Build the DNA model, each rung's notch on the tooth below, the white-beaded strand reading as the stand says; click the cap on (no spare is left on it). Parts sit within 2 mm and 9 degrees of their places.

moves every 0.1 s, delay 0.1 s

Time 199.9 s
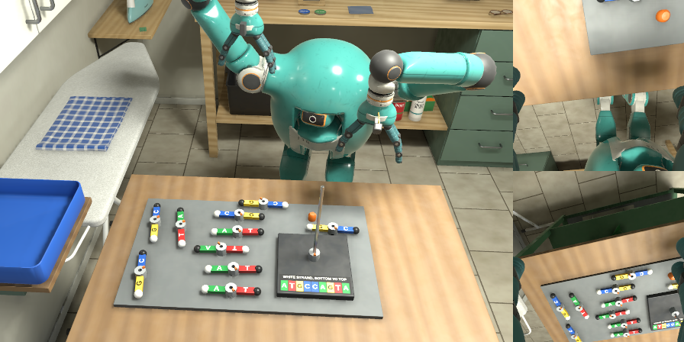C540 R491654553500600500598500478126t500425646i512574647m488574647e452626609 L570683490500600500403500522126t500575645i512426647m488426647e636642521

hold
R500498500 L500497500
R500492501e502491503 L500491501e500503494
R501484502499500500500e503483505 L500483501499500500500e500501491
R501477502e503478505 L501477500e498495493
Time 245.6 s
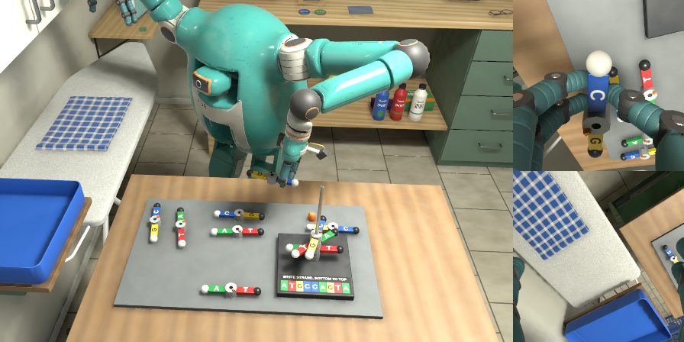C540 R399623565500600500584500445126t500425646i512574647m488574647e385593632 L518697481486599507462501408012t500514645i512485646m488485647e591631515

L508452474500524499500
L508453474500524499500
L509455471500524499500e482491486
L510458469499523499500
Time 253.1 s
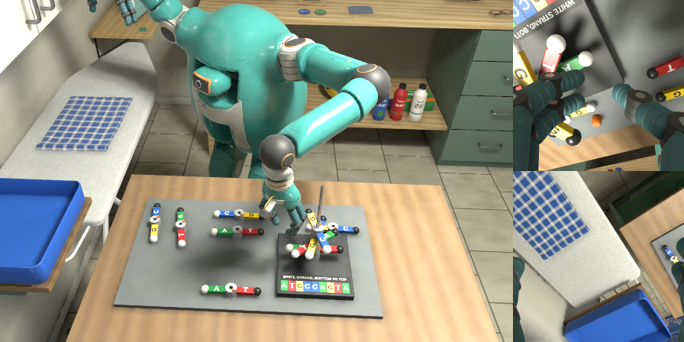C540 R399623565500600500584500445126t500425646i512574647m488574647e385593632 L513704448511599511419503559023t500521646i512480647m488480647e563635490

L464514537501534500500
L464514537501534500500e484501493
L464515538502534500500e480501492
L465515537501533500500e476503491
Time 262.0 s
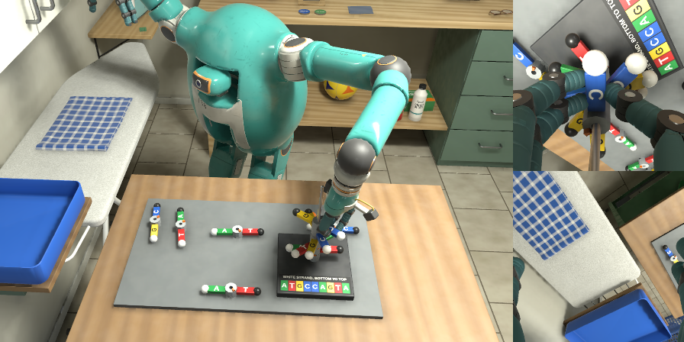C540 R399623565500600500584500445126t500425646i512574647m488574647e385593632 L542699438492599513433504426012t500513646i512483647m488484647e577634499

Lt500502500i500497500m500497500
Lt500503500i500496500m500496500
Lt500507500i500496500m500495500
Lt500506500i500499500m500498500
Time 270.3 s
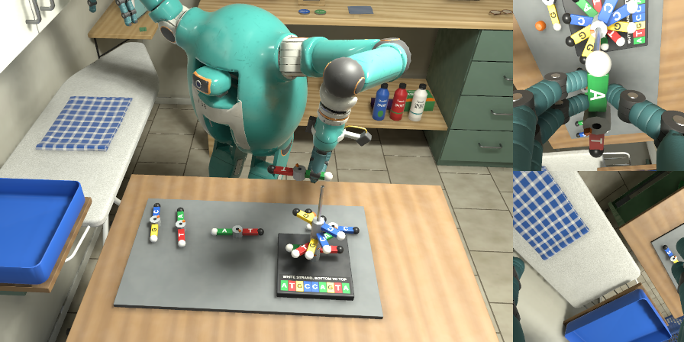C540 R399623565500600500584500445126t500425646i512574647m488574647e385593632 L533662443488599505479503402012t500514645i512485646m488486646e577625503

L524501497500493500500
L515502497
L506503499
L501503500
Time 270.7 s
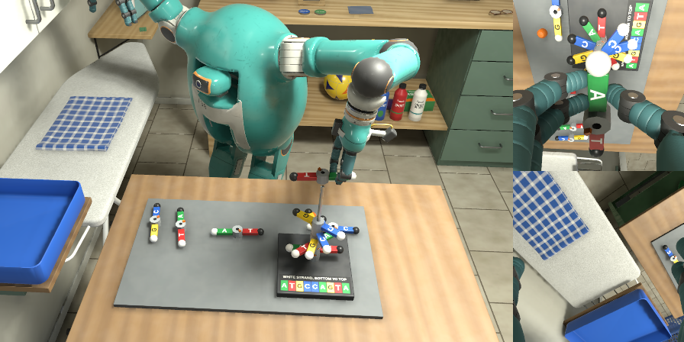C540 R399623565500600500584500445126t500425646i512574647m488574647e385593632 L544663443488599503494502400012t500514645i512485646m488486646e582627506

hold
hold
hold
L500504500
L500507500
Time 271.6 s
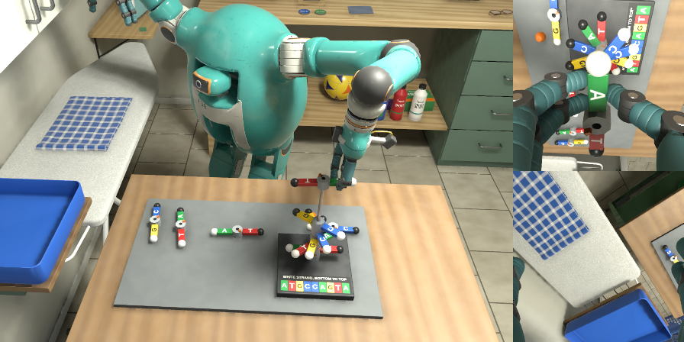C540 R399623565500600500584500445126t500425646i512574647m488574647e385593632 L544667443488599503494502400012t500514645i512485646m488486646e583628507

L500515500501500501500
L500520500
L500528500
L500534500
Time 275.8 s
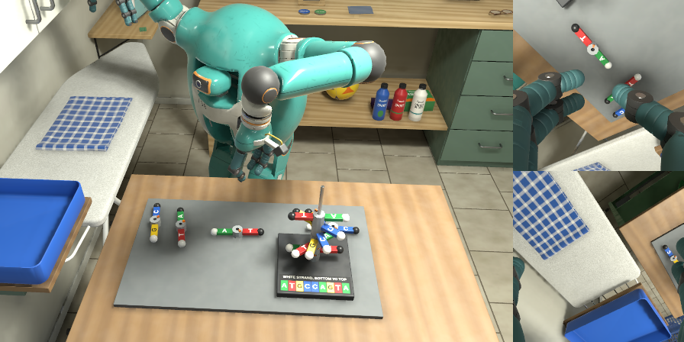C540 R399623565500600500584500445126t500425646i512574647m488574647e385593632 L492672454490599512431502428023t500521645i512480647m488480647e559622493

L456531509500516501500
L457533509500516501500
L457533509499516501500
L457533509499516501500
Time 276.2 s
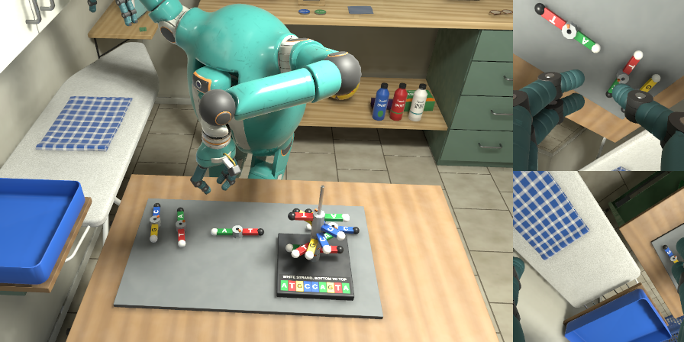C540 R399623565500600500584500445126t500425646i512574647m488574647e385594631 L473686458493599514415501447023t500521645i512480647m488480647e545626487

L457534509500516500500
L457534509500517500500
L457534508500517501500e456517498
L458533508500515501500
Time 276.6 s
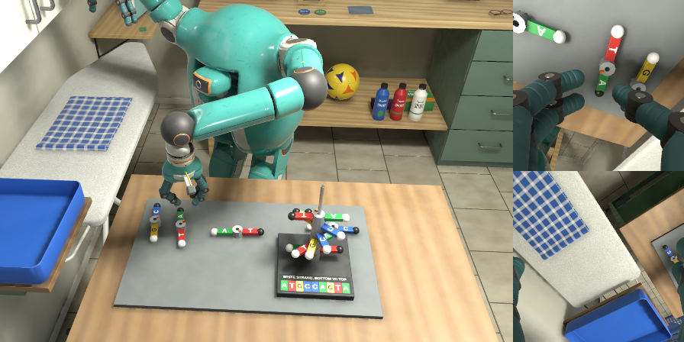C540 R399623565500600500584500445126t500425646i512574647m488574647e385594631 L454701462497599516405501470023t500521645i512480647m488480647e527633483

L459534509500514501500
L464535508500511501500
L470530506499506501500
L479525504499503500500
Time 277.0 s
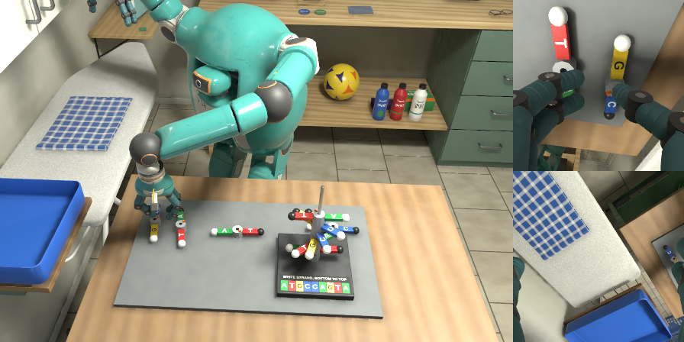C540 R399623565500600500584500445126t500425646i512574647m488574647e385593632 L435717466499599516401500489023t500521645i512480647m488480647e505645484

L487521503
L494514501
L498506500
hold
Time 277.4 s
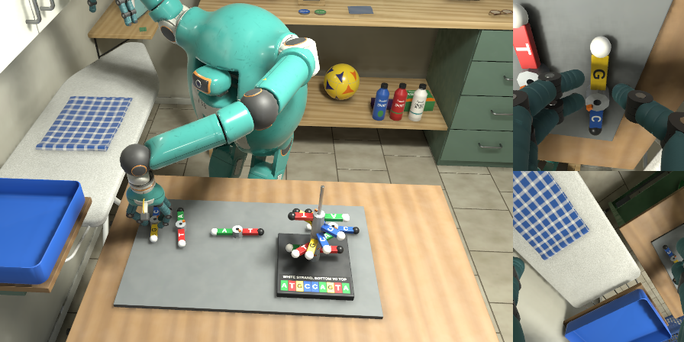C540 R399623565500600500584500445126t500425646i512574647m488574647e385593632 L432724466499599516400501490023t500521645i512480647m488480647e500649485

hold
L500505500
L500512500
L500516499
L500516499
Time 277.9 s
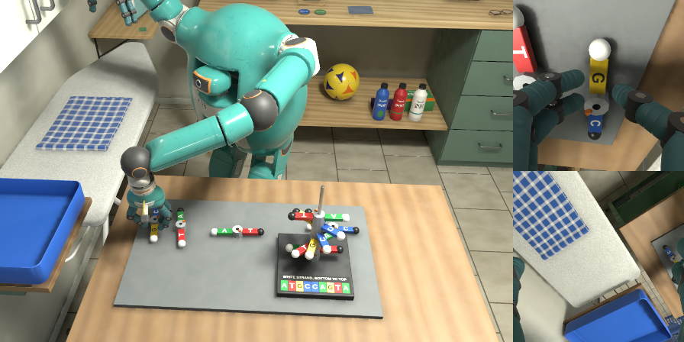C540 R399623565500600500584500445126t500425646i512574647m488574647e385593632 L432726467499599516400500490023t500521645i512480647m488480647e500650485

L500512500
L500508501
hold
L500501500
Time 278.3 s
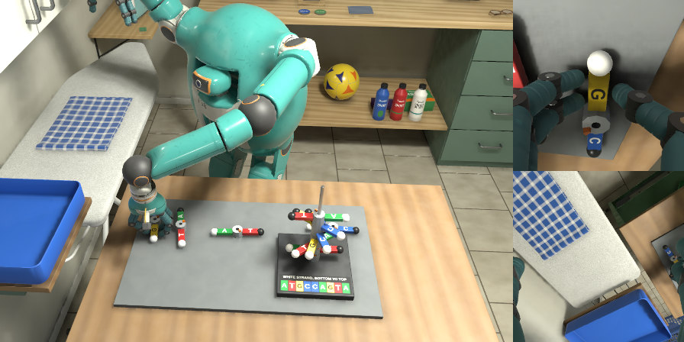C540 R399623565500600500584500445126t500425646i512574647m488574647e385593632 L432731466499599516400500490023t500521645i512480647m488480647e499653485

hold
hold
Lt500495500i500505500m500505500
hold
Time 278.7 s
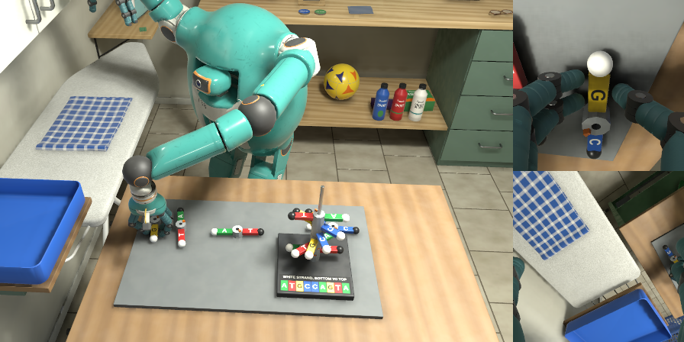C540 R399623565500600500584500445126t500425646i512574647m488574647e385593632 L432732466499599516400501490023t500521645i512480646m488480647e499653486

Lm500505500
Lt500495500i500506500m500505500
Lt500500501m500501500
Lt500501500i500506500
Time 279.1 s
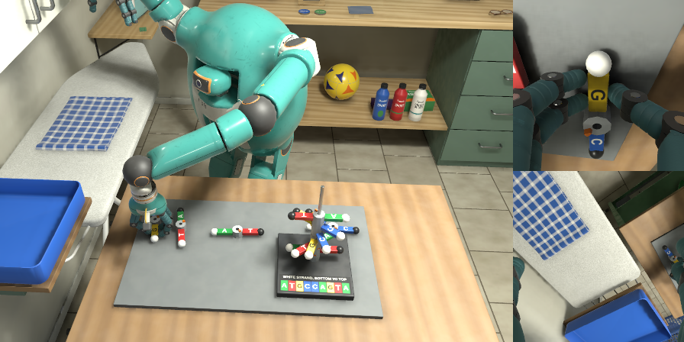C540 R399623565500600500584500445126t500425646i512574647m488574647e385593632 L432731466499599516400501490016t500516646i512482647m488484647e499653486

Li500508499
hold
Li500509499
hold
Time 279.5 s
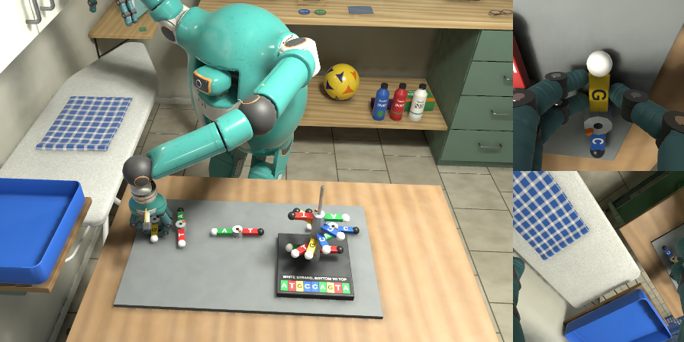C540 R399623565500600500584500445126t500425646i512574647m488574647e385593632 L432731466499599516400501490016t500517646i512484648m488485647e499653486

Li500508499
Lt500497499i500506498m500502499
Lt500491497i500510496m500507498
Lt500486494i500514494m500511496
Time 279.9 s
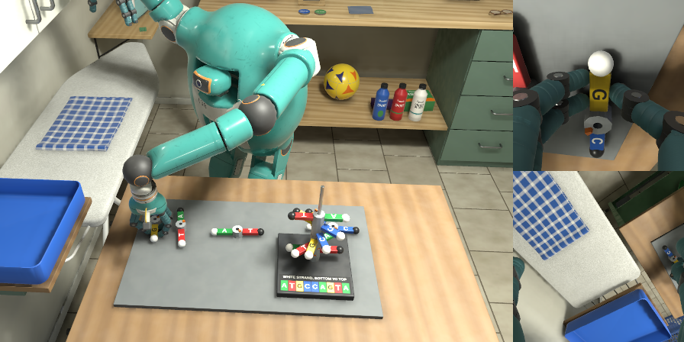C540 R399623565500600500584500445126t500425646i512574647m488574647e385593632 L432731466499599516401501490015t500518646i512485648m488485647e499653486

L499497500t500485494i500515494m500511496
L499489500t500485494m500511496
L502480499t500488495i500512495m500509496
L506475499t500490496i500510496m500507497
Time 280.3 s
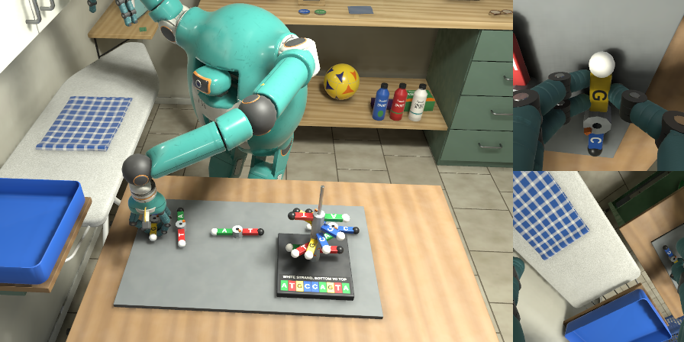C540 R399623565500600500584500445126t500425646i512574647m488574647e385593632 L432729466499599516400501490012t500516645i512487647m488487646e499652485

L515472496500497501500
L526470493500492500500
L537469491501486500500
L545469490501479500500e550473494
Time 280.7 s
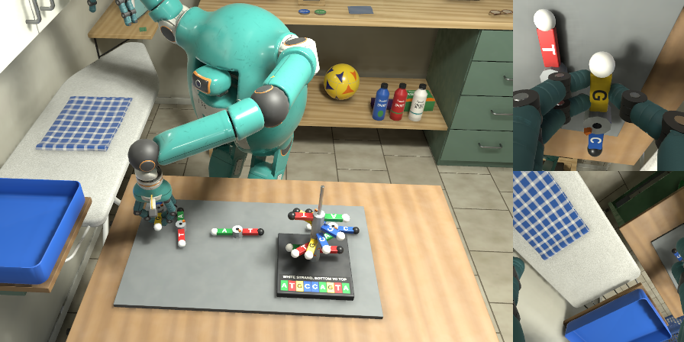C540 R399623565500600500584500445126t500425646i512574647m488574647e385593632 L440716464497599515402500482012t500516645i512487647m488486646e513642482

L550470490500474499500t500489496m500508497
L550472491500472499500
L549471492500472499500
L549472493501472499500
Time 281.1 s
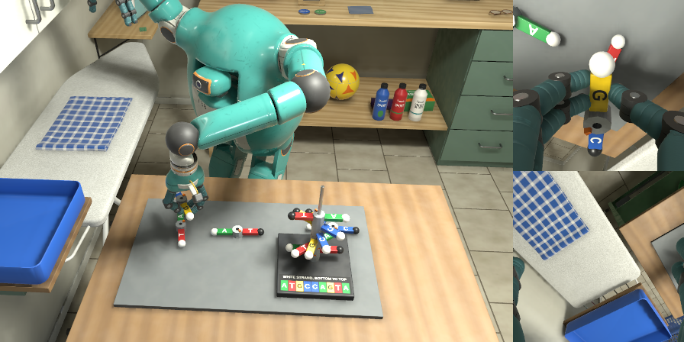C540 R399623565500600500584500445126t500425646i512574647m488574647e385594632 L459704460492599513413500450012t500516645i512487647m488487646e531633482

L548471493501472499500
L548472493500472499500
L547472494500472499500
L546472495501472499500
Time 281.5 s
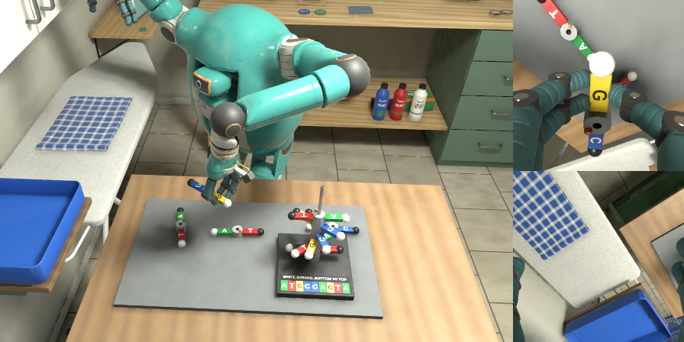C540 R399623565500600500584500445126t500425646i512574647m488574647e385594632 L480691457488599509442500419012t500516645i512487647m488487646e553627488

L545471495501472499500e534491519
L543471495501472499500
L543471496501472499500
L543476496501472498500
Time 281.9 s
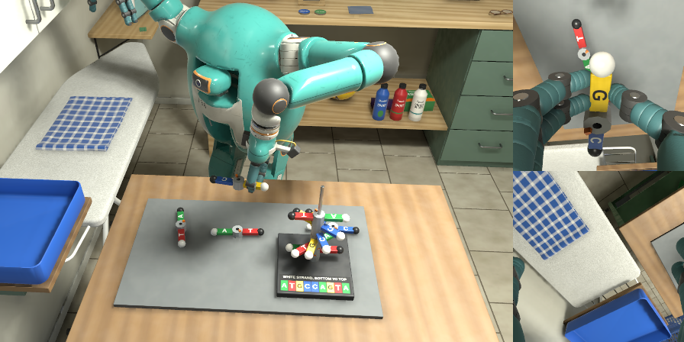C540 R399622565500600500584500445126t500425646i512574647m488574647e386592632 L500678455486599504481501402012t500516645i512487647m488487646e569624497

L542474494500472499500
L542476494501472499500t500488495m500509497
L543479494501473499500t500489496i500509497m500508498
L543483493501475499500
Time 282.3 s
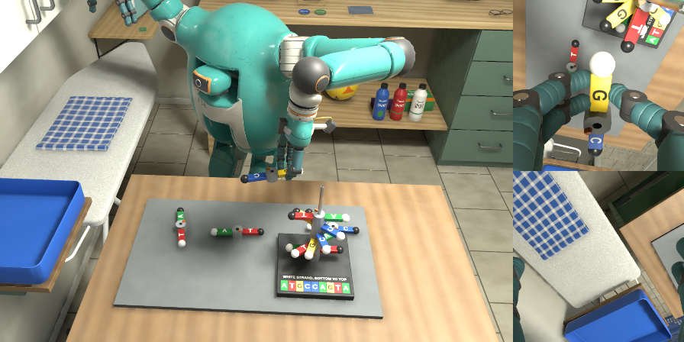C540 R399623565500600500584500445126t500425646i512574647m488574647e386593632 L519667453487599499524502403012t500516645i512487647m488487646e579625505

L540490492501480500500m500508497
L534496492500488500500
L528500492500494499500
L521502493
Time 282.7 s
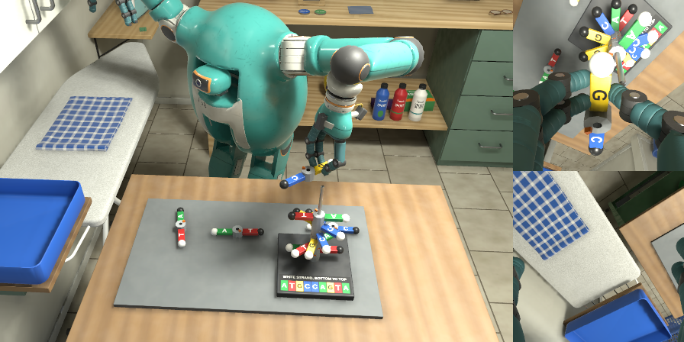C540 R399623565500600500584500445126t500425646i512574647m488574647e386593632 L538662449488599496552503415012t500516645i512487648m488487647e586627511

L513503496
L505503498
L501503500
hold
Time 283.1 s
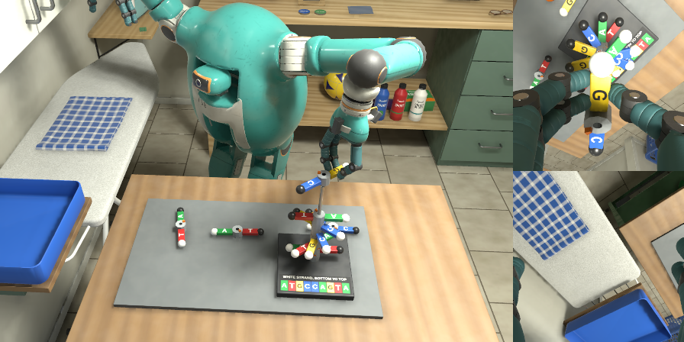C540 R399623565500600500584500445126t500425646i512574647m488574647e386593632 L543663448488599496553503415012t500516645i512487648m488487647e587628511

hold
hold
L499503500500499501500
L499507501500498502500
L500509501
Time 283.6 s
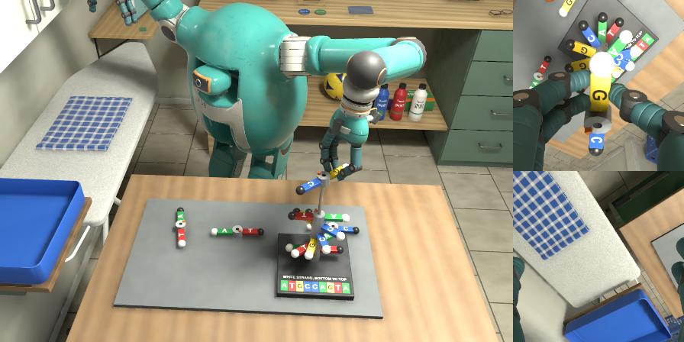C540 R399623565500600500584500445126t500425646i512574647m488574647e386593632 L542664448488599496553503415012t500516645i512487648m488487647e587628512

L501508501
L500508501500500501500
L500509500
L500512500
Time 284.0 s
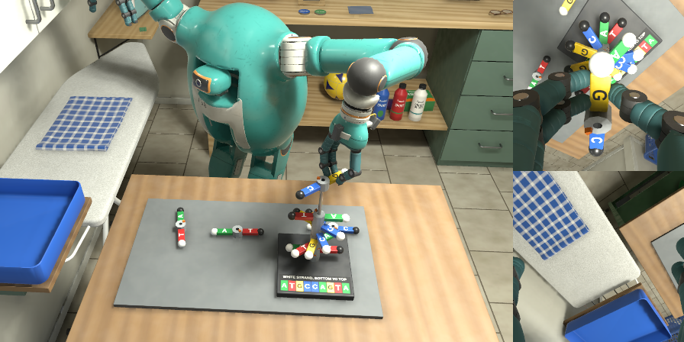C540 R399623565500600500584500445126t500425646i512574647m488574647e386593632 L542668448486599496554504416012t500516645i512487648m488487646e589629513

L500516500
L500522500499500500500e504507503
L500527500499500501500
L500527500
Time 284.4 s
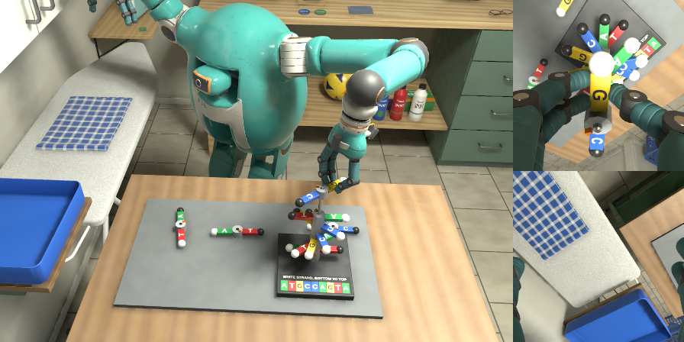C540 R399623565500600500584500445126t500425646i512574647m488574647e385593632 L543675448486599495554504416012t500516645i512487648m488487646e590630514

L500521500
L500517501
L500512501
L500508500
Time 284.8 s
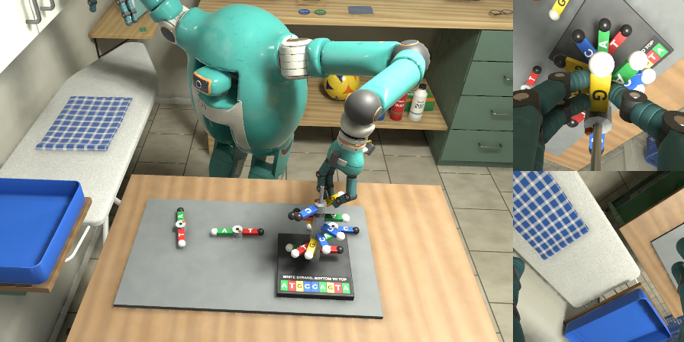C540 R399623565500600500584500445126t500425646i512574647m488574647e385594632 L543685449485599495554504416012t500516645i512487648m488487646e591632515

L500506500
L500503500
hold
hold
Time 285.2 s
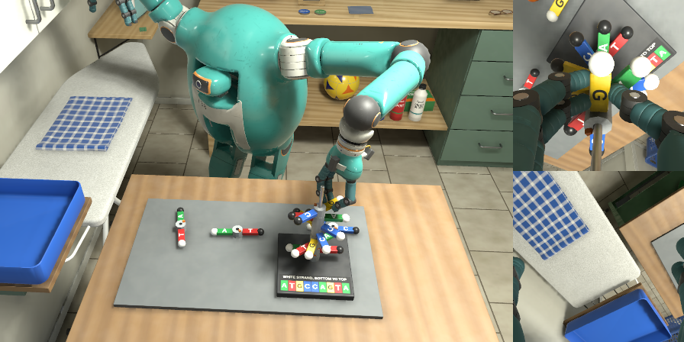C540 R399623565500600500584500445126t500425646i512574647m488574647e385594631 L543688449485599495554504416012t500516645i512487648m488487646e592632515

Lt500495498i500505498m500504498
Lt500501500i500501500m500501500
Lt500502500i500498500m500499500
Lt500502500i500497500m500497500
Lt500503500i500496500m500496500
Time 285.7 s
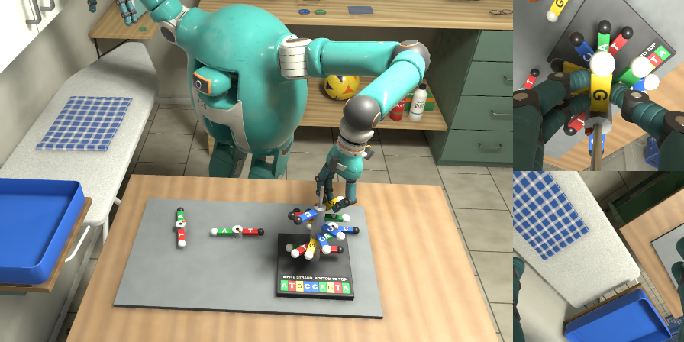C540 R399623565500600500584500445126t500425646i512574647m488574647e385594631 L543688449485599495554504416016t500518646i512485648m488486647e592632515

Lt500504500i500493500m500495500
Lt500502500i500495499
Li500497499
Li500500499
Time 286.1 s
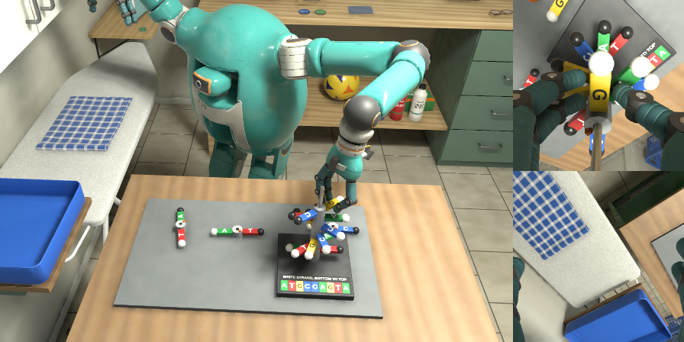C540 R399623565500600500584500445126t500425646i512574647m488574647e385594631 L543688449485599495554504416024t500522646i512480648m488481647e592632515

hold
L500496500
L501488501
L501477501
L502467501500502501500
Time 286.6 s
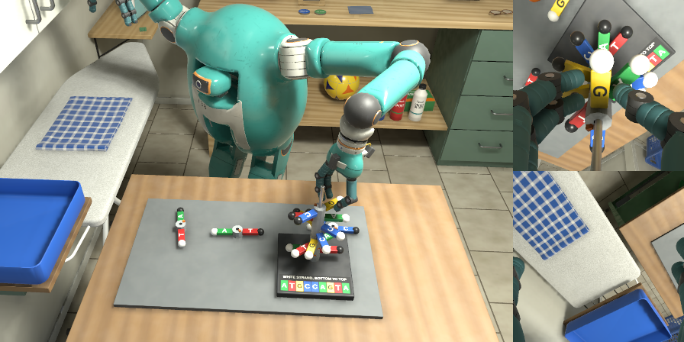C540 R399623565500600500584500445126t500425646i512574647m488574647e385594631 L543685449485599495554504416024t500521646i512480647m488480647e592632515

L498461501499506500500
L493459502499511500500
L485463503500516500500
L475472504500518500500
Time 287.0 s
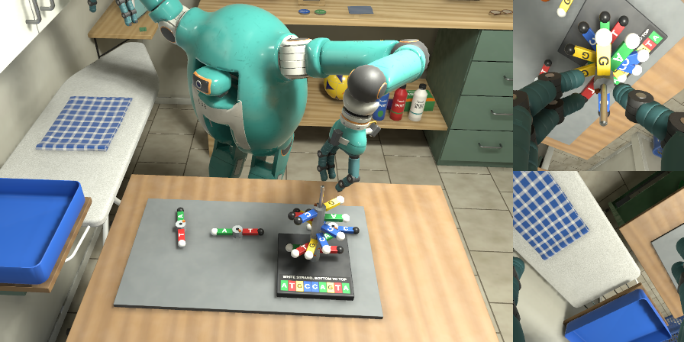C540 R399623565500600500584500445126t500425646i512574647m488574647e385594632 L542669449484599495547503412024t500521646i512480647m488480647e590630514

L463483505500521499500
L454493506500524500500
L449503507499526500500
L447512508499527500500e475493482
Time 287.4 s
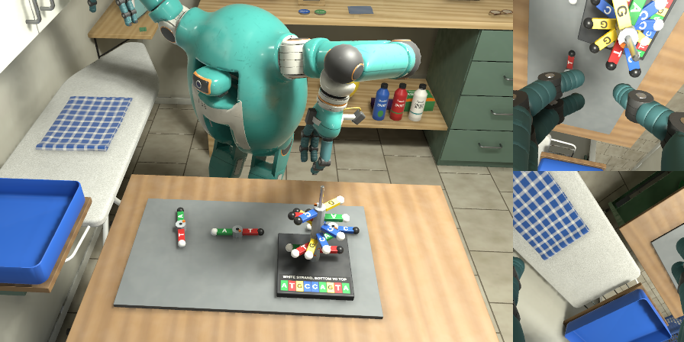C540 R399623565500600500584500445126t500425646i512574647m488574647e385594631 L527661451484599500517503401024t500521646i512480647m488480647e582627506

L449520507500528500500e473494482
L452525507500527501500
L454530506499527501500
L457532506499527501500
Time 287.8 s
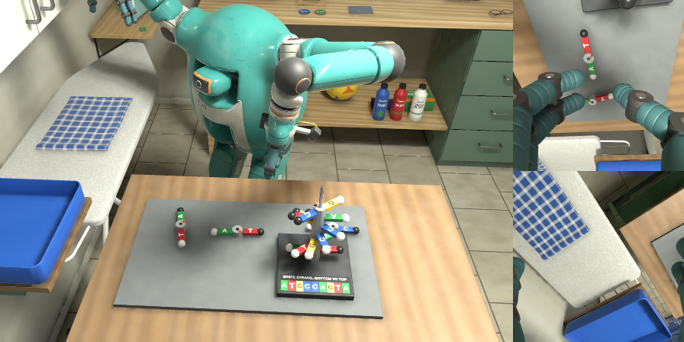C540 R399623565500600500584500445126t500425646i512574647m488574647e385594631 L504669455485599507475503403024t500521646i512480647m488480647e570625498

L458535506499527501500
L459537505499527501500
L460538505499527500500
L460538505500527500500
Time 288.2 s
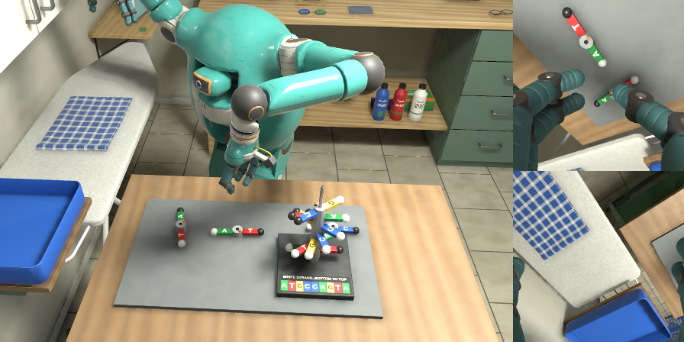C540 R399623565500600500584500445126t500425646i512574647m488574647e385594631 L483686458489599512434502425024t500521646i512480647m488480647e553630488

L460537506500527501500
L460537506499527501500
L461538505499527501500e458517491
L462539505500525501500e459518494
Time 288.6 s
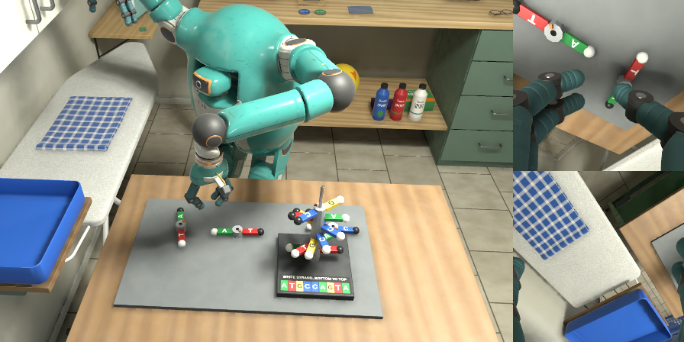C540 R399623565499600500584500445126t500425646i512574647m488574647e385593632 L466703460494599515409501458024t500521646i512480647m488480647e535638482

L466537505500520501500
L473534504499513500500
L480526502499506501500
L488521502500502501500
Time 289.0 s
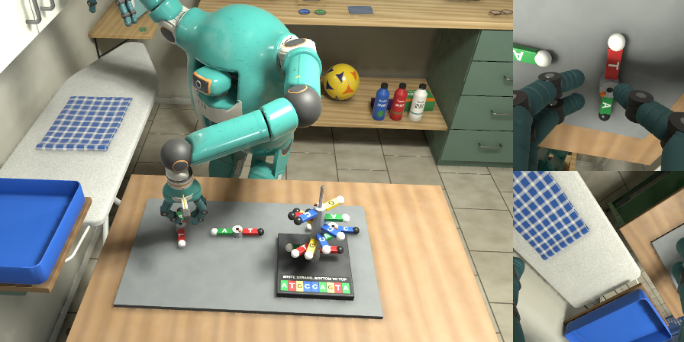C540 R399623565500600500584500445126t500425646i512574647m488574647e385594631 L454717462498599516402501482024t500521646i512480647m488480647e523644480

L495514501
L498507500
hold
hold
